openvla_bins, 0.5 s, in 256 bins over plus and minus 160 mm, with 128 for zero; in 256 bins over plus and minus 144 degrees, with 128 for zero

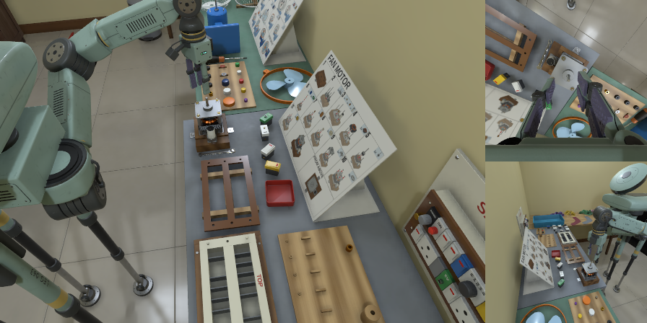R -124 -231 948, 3 67 74, -60 -58 55, 40. Base. Camera 770, -4 -66 -75

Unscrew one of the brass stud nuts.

128 133 139 128 128 128 85 128 128 128
